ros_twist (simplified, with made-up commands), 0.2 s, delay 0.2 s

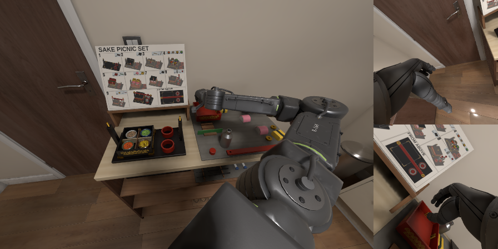R 479 -480 973, 32 -34 -88, 83 -35 44, 22, tips 13 22 104, 20 56 105, 5 56 105, -8 34 56, -18 33 50. L 428 341 1163, 0 0 -100, -100 0 0, 81, tips 13 10 103, 18 -89 104, 3 -90 105, -11 -90 102, -24 -88 86. Base. Head -42 43. Camera 113 -57 1331, 54 -50 -68, -67 -74 0

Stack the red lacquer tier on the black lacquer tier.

right_twist: {linear: {x: -0.014, y: -0.030, z: -0.105}, angular: {x: -0.05, y: -0.06, z: -0.10}}
right_gripper: {position: 0.022}
right_thumb: {thumb_x: 0.000, thumb_y: 0.000, thumb_z: 0.000}
right_index: {index_x: 0.000, index_y: 0.000, index_z: 0.000}
right_middle: {middle_x: 0.000, middle_y: 0.000, middle_z: 0.000}
right_ring: {ring_x: 0.000, ring_y: 0.000, ring_z: 0.000}
right_little: {little_x: 0.000, little_y: 0.000, little_z: 0.000}
left_twist: {linear: {x: 0.001, y: -0.002, z: 0.000}, angular: {x: 0.00, y: 0.00, z: 0.00}}
left_gripper: {position: 0.081}
left_thumb: {thumb_x: 0.000, thumb_y: 0.000, thumb_z: 0.000}
left_index: {index_x: 0.000, index_y: 0.000, index_z: 0.000}
left_middle: {middle_x: 0.000, middle_y: 0.000, middle_z: 0.000}
left_ring: {ring_x: 0.000, ring_y: 0.000, ring_z: 0.000}
left_little: {little_x: 0.000, little_y: 0.000, little_z: 0.000}
cmd_vel: {linear: {x: 0.000, y: 0.000}, angular: {z: 0.00}}
head: {pan: 0.00, tilt: 0.00}
